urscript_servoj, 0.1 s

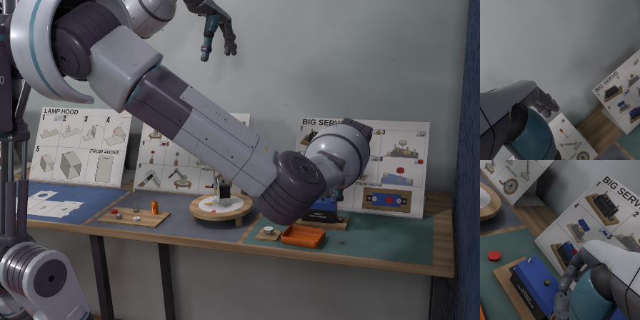R joints 32 47 -20 82 69 -60 -34, 692 -442 82, -1 -1 -100, 81 59 -1, 3, tips 25 41 133, 27 73 135, 9 56 81. L joints 86 15 -58 110 43 -114 69, 635 -94 513, 0 0 -100, -100 0 0, 119, tips 21 14 152, 30 -130 154, 6 -130 154. Torso joints 552. Base. Camera -726 -1016 704, 80 51 -31, 52 -85 -5
servoj([0.5627, 0.8243, -0.3475, 1.4319, 1.2106, -1.0475, -0.5929]) # right
rq_move(249) # right
set_thumb([0.025, 0.041, 0.133]) # right
set_index([0.027, 0.073, 0.135]) # right
set_middle([0.009, 0.056, 0.081]) # right
servoj([1.4923, 0.2626, -1.0108, 1.9119, 0.7558, -1.9816, 1.2079]) # left
rq_move(0) # left
set_thumb([0.021, 0.014, 0.152]) # left
set_index([0.030, -0.130, 0.154]) # left
set_middle([0.006, -0.130, 0.154]) # left
set_torso([0.552])
set_base([0.000, 0.000, 0.0000])

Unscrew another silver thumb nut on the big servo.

servoj([0.6901, 0.8111, -0.4330, 1.2601, 1.4565, -1.2047, -1.0708]) # right
rq_move(255) # right
set_thumb([0.026, 0.051, 0.129]) # right
set_index([0.029, 0.063, 0.130]) # right
set_middle([0.009, 0.056, 0.080]) # right
servoj([1.4939, 0.2618, -1.0101, 1.9090, 0.7562, -1.9806, 1.2064]) # left
set_base([0.000, 0.000, 0.0002])
